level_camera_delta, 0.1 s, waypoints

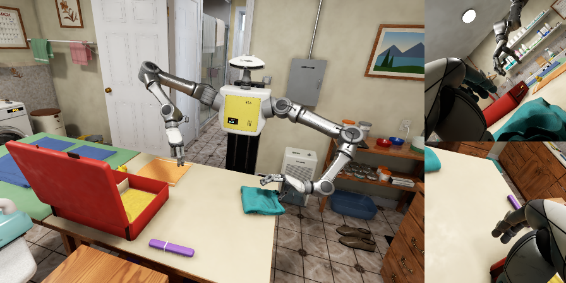R -143 512 953, 0 100 0, 33 0 -94, 85, tips 10 0 134, 25 102 136, 7 102 135, -11 43 71. L 299 612 859, -77 64 4, 63 76 -13, 98, tips 9 5 134, 25 -109 135, 7 -109 135, -12 -110 132. Base. Camera 1497, 2 40 92, 100 -4 0

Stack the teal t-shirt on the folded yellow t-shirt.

R500500499500501499499t500500500i500500500m500500501r500500500 L502502498500500500488t501494500i500507500m500508500r500506500 B500500500
